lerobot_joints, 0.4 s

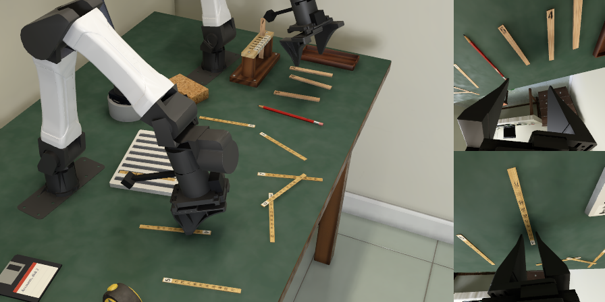R joints 5 7 121 38 85 -19, 361 -272 818, 24 11 -96, -41 91 0, 24. L joints 2 -14 120 49 88 -23, 336 303 912, 42 -4 -91, 40 91 14, 75. Camera 837 -940 1626, -40 68 -61, 86 51 1
{"right_j1.pos": 4.9, "right_j2.pos": 6.6, "right_j3.pos": 120.9, "right_j4.pos": 38.0, "right_j5.pos": 84.7, "right_j6.pos": -18.9, "right_grip.pos": 32, "left_j1.pos": 1.8, "left_j2.pos": -13.6, "left_j3.pos": 119.7, "left_j4.pos": 49.3, "left_j5.pos": 88.2, "left_j6.pos": -23.4, "left_grip.pos": 100}

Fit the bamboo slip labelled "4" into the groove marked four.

{"right_j1.pos": 5.0, "right_j2.pos": 7.1, "right_j3.pos": 121.5, "right_j4.pos": 36.9, "right_j5.pos": 84.8, "right_j6.pos": -18.8, "right_grip.pos": 32, "left_j1.pos": 1.8, "left_j2.pos": -13.6, "left_j3.pos": 119.7, "left_j4.pos": 49.3, "left_j5.pos": 88.2, "left_j6.pos": -23.4, "left_grip.pos": 100}
